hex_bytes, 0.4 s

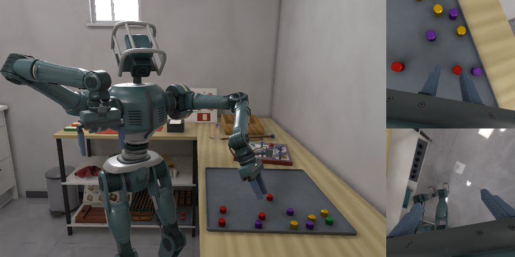R -281 291 827, 0 100 0, -81 0 -59, 110. L 255 490 911, 41 87 -27, -55 0 -83, 36. Base. Camera 583, 0 26 96, 100 -1 0

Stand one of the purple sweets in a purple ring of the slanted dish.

80080080080080080000081EB369C17B281B874ACD800800800
